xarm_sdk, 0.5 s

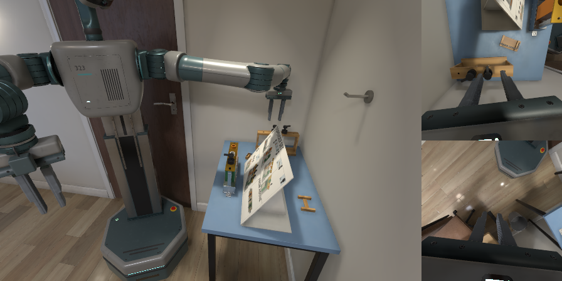R 582 -57 1067, 0 0 -100, -36 93 0, 26. L 74 845 993, 0 -2 -100, -28 -96 2, 47. Base. Camera 1012 246 1431, -85 20 -48, 23 97 -1
right.set_servo_cartesian([581.8, -56.9, 1066.8, 179.7, 0.0, -159.1])
right.set_gripper_position(176)
left.set_servo_cartesian([74.4, 844.5, 993.4, 179.1, -0.3, -16.1])
left.set_gripper_position(311)
base.move(0.0, 0.0, 0.0)

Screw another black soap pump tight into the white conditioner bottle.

right.set_servo_cartesian([582.3, -57.4, 1066.4, 179.7, 0.0, -159.1])
left.set_servo_cartesian([63.0, 864.2, 960.9, 180.0, 0.0, -9.3])
